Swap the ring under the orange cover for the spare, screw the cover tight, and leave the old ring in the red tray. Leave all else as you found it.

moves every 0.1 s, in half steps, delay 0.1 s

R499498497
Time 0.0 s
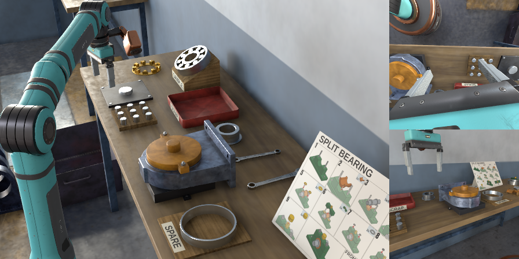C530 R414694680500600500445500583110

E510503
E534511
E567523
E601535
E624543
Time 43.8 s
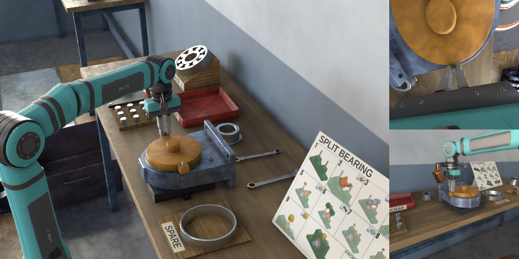C530 R465729647500600500411500455012

R498498499500352500500
R499498499500352500500
R497498499500352500500
R497498499500356500500
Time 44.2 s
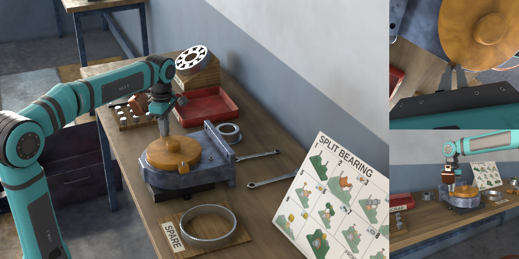C530 R465729647500600500473500404012

R498498498500390500500
R498498500500434500500
hold
R498498499
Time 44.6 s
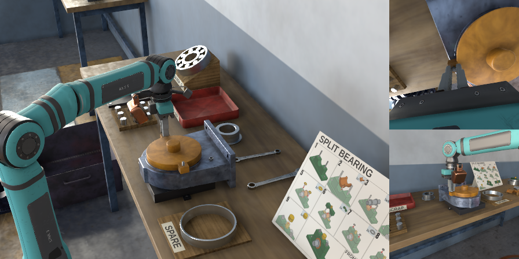C530 R465729647500600500530500405012

hold
hold
R498498499500502500510
R498498499500502500509
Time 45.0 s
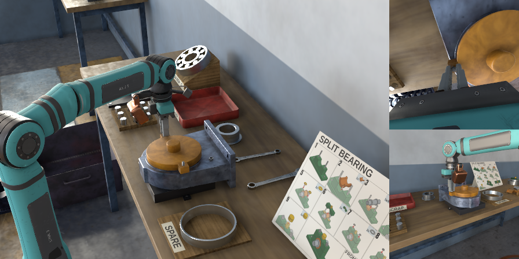C530 R465729647500600500532500405016

hold
R499498497500500500500
R499498497500516500500
R499498497500560500500
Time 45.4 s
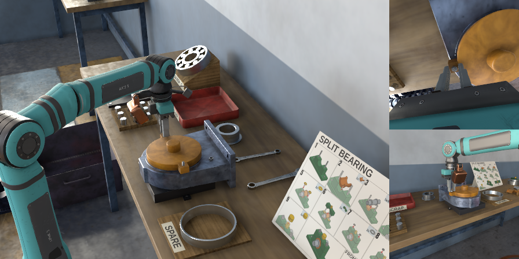C530 R464729647500600500532500405021

R499498497500604500500
R499498498500632500500
R498498498500644500500
R500496498500646500500
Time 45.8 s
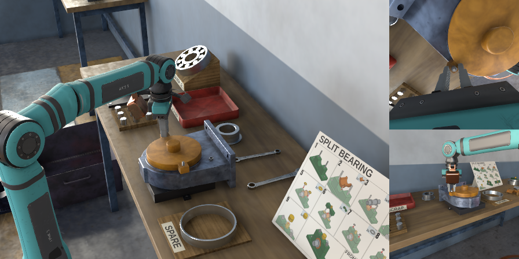C530 R464729647500600500468500405021

R499496498500648500500
R499498498500648500500
R499498499501648499500
R498498499501648498500
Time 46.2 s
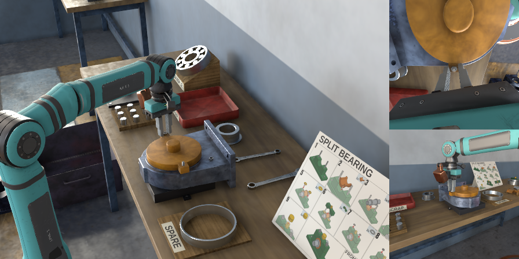C530 R464729647500600500413500450021

R499498497501648498500
R498498498500648500500
R498498498500648500500
R498498498500648500500
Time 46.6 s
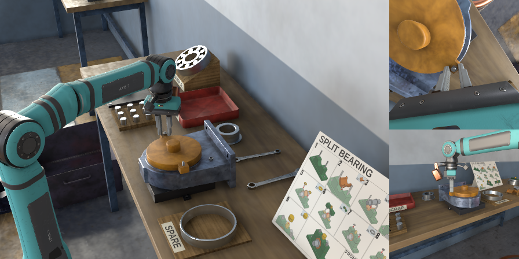C530 R464729647500600500405500531021

R499498498500648500500
R499498498500648500500
R499498499501648499500
R498496499501648498500
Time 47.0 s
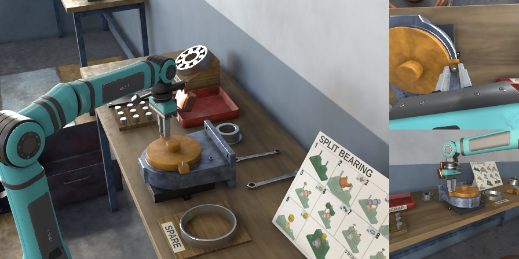C530 R464729647499600500458500591021

R499496497500648500500
R500498498500648500500
R500498498498648500500
R499498498498648501500
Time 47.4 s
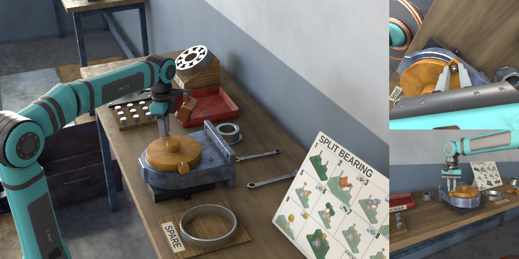C530 R464729647500600500549500587021

R499498498500648500500
R499498498500648500500
R498498499500648500500
R498498499500638500479
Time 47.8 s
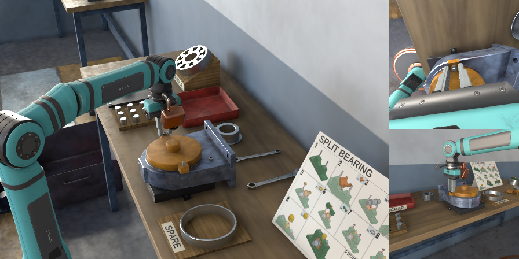C530 R464729647500600500597500523021

R498498500500598500500
hold
hold
R498498498500494500500
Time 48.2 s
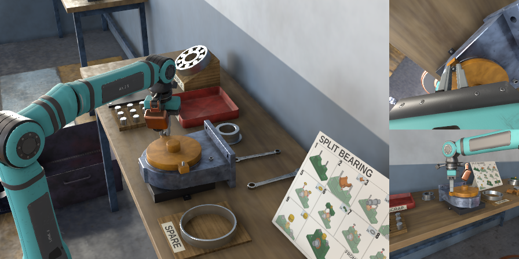C530 R465729647500600500598500481012

R498498498500450500500
R498498498500404500500
R498498498500370500500
R498498498500356500500
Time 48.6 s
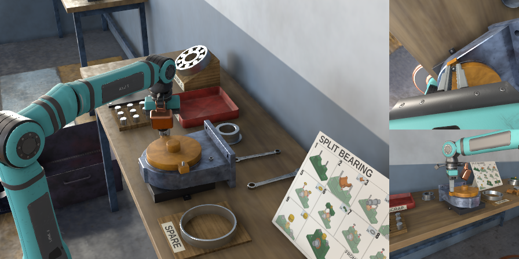C530 R465729647500600500599500510012

R498498498500352500500
R498498499500352500500
R498496499500352500500
R499496499500352500500
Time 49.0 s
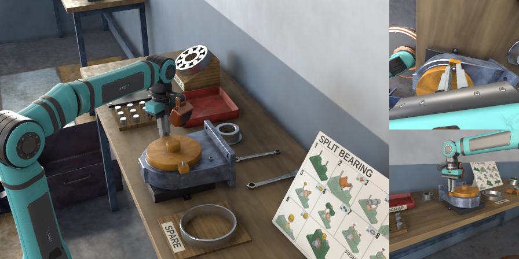C530 R464729647500600500560500580012

R499496498500352500500
R499496498500352500500
R500496500502352500500
R498496500502352500500
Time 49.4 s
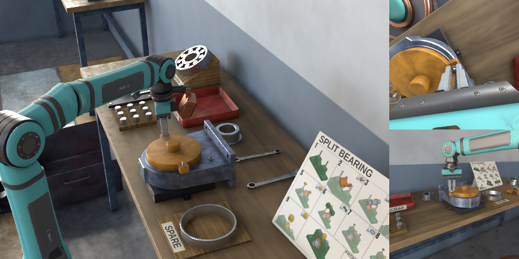C530 R464729647500600500481500598012

R498496499502352501500
R498496499502352501500
R498496499502352501500
R499496498501352502500
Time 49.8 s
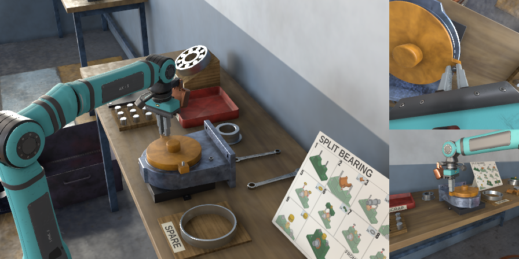C530 R464729647500600500415500552012

R498496501500352500500
R498496500500352500500
R498496500500352500500
R498496500500352502500
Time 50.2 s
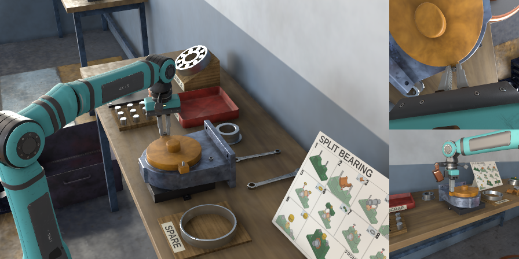C530 R465729647500600500404500472012

R498496499499352502500
R498496499500352500500
R497496500500352500500
R497496499500352500500
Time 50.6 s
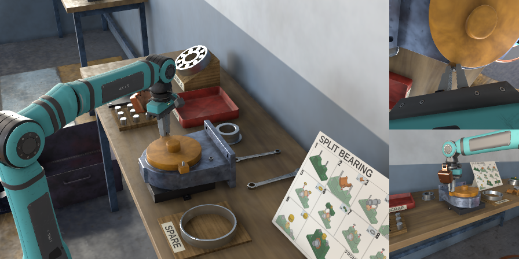C530 R465729647500600500456500410012

R497496499501356502500
R498496498500394502500
R498496500500438502500
R498498500500476500500
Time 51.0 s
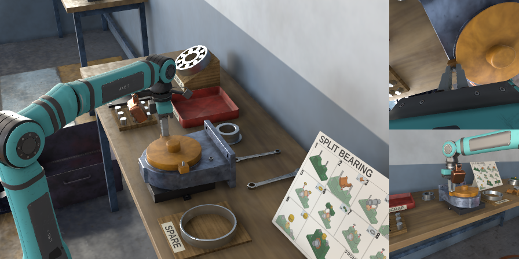C530 R465729647500600500526500404012

hold
hold
hold
R498498499500502500510
R498498499500502500509
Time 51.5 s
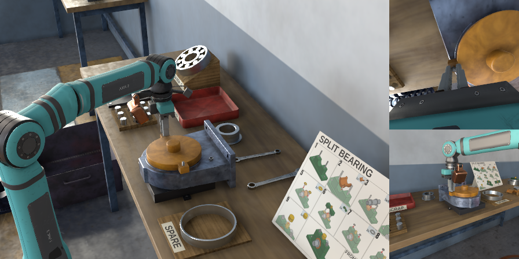C530 R465729647500600500532500405012

hold
R499498497500500500500
R499496497500520500500
R499496497500564500500
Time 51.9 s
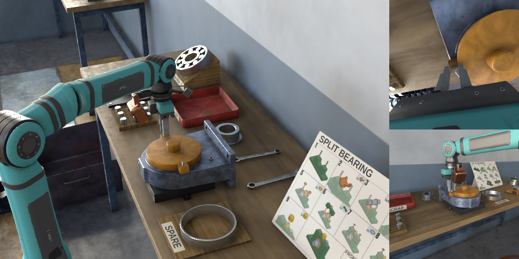C530 R464729647500600500532500405021

R499498497500608500500
R498498498500634500500
R498498498500644500500
R500498498500646500500
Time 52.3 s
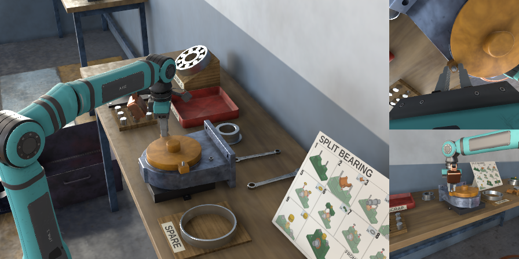C530 R464729647500600500486500401021

R499498498500648500500
R499498498500648500500
R499498499501648499500
R498498499501648498500
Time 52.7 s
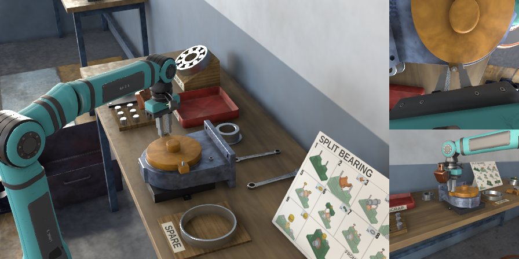C530 R465729647499600500418499443021

R499498497501648498500
R498498498500648500500
R498498498500648500500
R498498498500648500500
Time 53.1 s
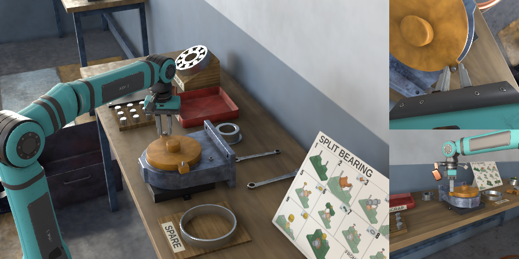C530 R464729647500600500405500532021

R499496498500648500500
R499496498500648500500
R498496499500648500500
R498498499498648499500
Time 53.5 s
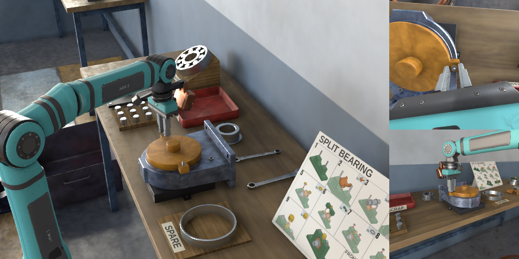C530 R464729647500600500451500587021

R499498497498648499500
R500498498500648500500
R500498498500648500500
R499498498500648500500
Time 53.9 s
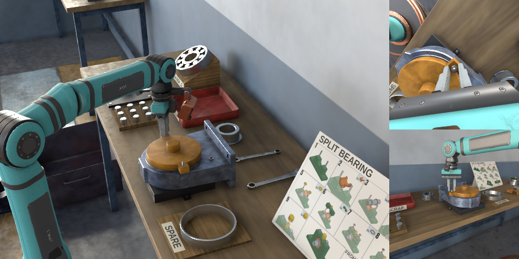C530 R464729647500600500531500595021

R499498498500648500500
R499498499500648500500
R498498499500648500500
R498498499500634500479
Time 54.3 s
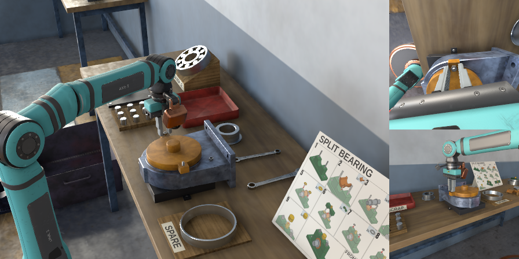C530 R464729647500600501595500531021

R498498500500594500500
hold
R498498498
R498498498500490500500
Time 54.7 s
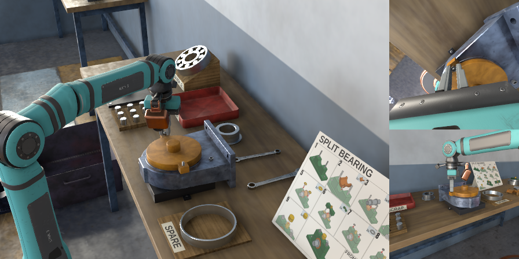C530 R465729647500600500598500482012

R498498498500444500500
R498498498500400500500
R498498498498368500500
R498498498500356500500
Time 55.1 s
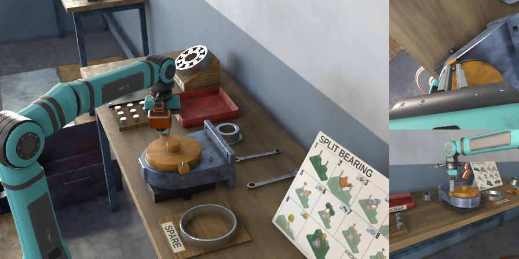C530 R464729647500600500599500513012

R498498498500352500500
R499498497500352500500
R498498499500352500500
R499498498500352500500
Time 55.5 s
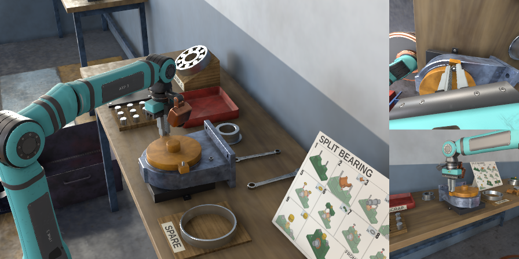C530 R464729647500600500566500575012

R499498498500352500500
R499498498500352500500
R500498500502352500500
R500498500502352500500
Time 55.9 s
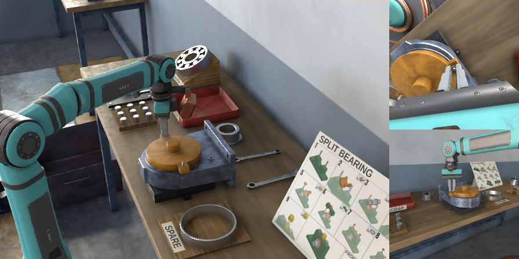C530 R464729647500600500489500599012

R500498500502352501500
R498498499500352500500
R500498500500352500500
R500498500500352500500
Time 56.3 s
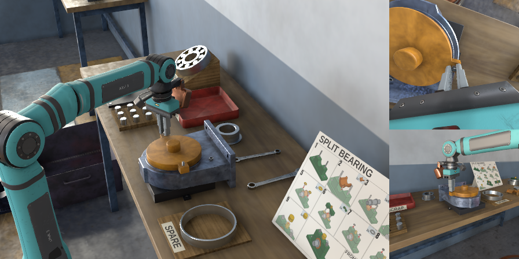C530 R464729647500600500419500559012

R498498501500352500500
R498498500500352500500
R498498500502352502500
R498498500502352502500
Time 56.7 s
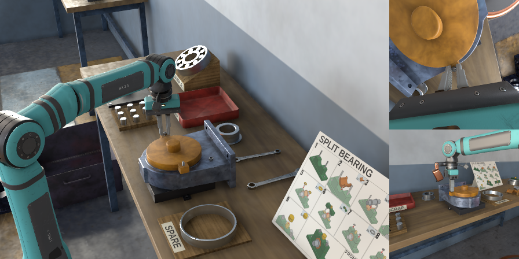C530 R465729647500600500402500480012

R498498499502352501500
R498498499500352500500
R497498500500352500500
R497498499500352500500
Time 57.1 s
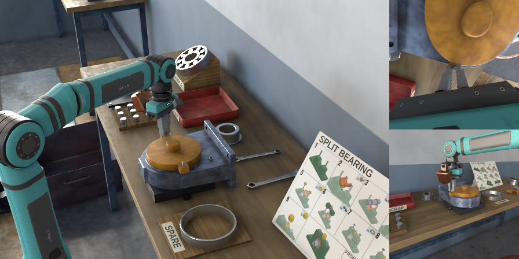C530 R465729647500600500449500414012

R497498499500360500500
R498498500500398500500
hold
hold
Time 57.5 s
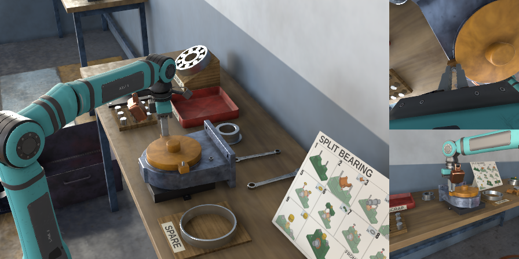C530 R465729647500600500523500403012

hold
hold
hold
R498498499500500500510
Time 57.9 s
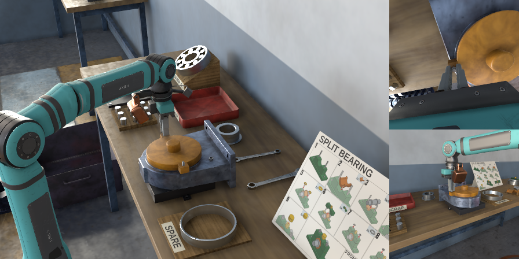C530 R465729647500600500532500405012

R498498499500500500509
hold
hold
R499496497500526500500
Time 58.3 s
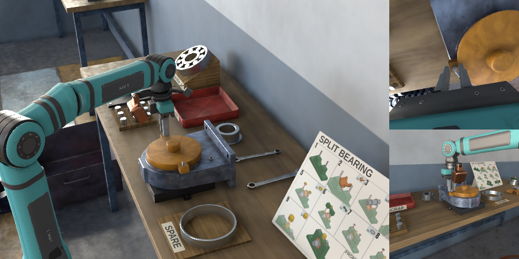C530 R464729647500600500532500405021

R499496497500570500500
R499498497500612500500
R498498498500636500500
R498498498500644500500
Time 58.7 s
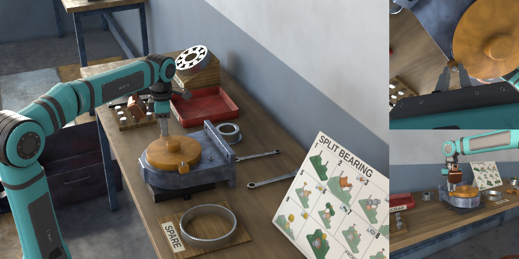C530 R464729647500600500494500400021

R498498498500648500500
R499498498502648499500
R499498498502648499500
R499498499501648499500
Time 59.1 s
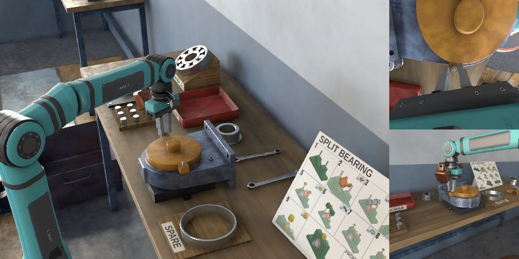C530 R464729647500600500423500437021

R499498497500648500500
R499498497500648500500
R498498498500648500500
R498496498500648500500
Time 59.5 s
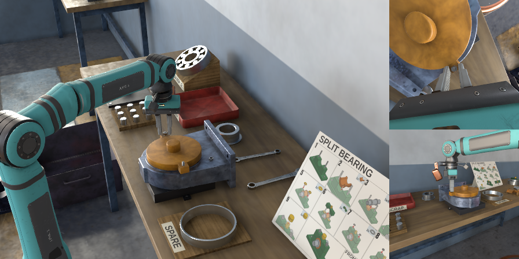C530 R465729647500600500401500515021

R498496499500648500500
R499498498500648500500
R499498498499648498500
R498498499498648499500
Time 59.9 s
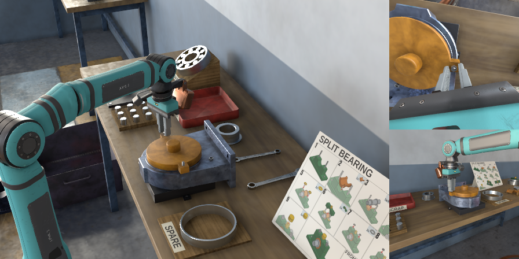C530 R464729647499600500444500583021

R498498499500648500500
R499498498500648500500
R500498498500648500500
R500498498500648500500
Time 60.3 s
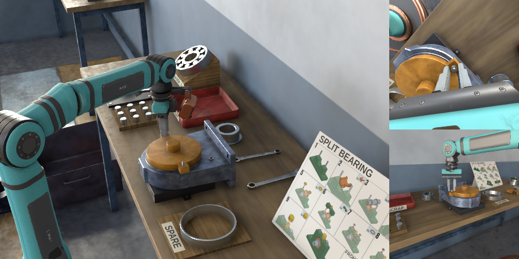C530 R464729647500600500524500597021

R499498498499648498500
R499498498499648498500
R499498499500648500500
R498498499500648500500
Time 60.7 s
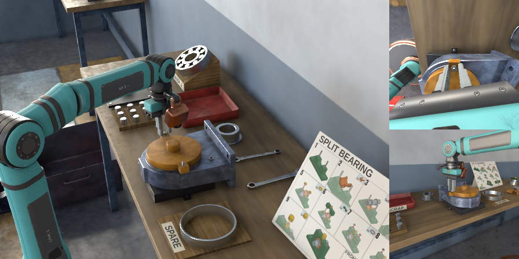C530 R464729647500600500588500548021

R498498499500630500479
R498496498500588500500
hold
hold
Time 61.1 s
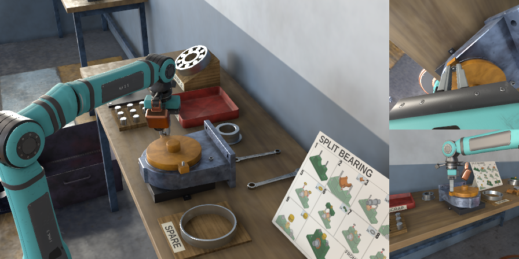C530 R465729647500600500599500484012

R498496498500486502500
R498496498500440502500
R498496498500396500500
R498496498500368500500
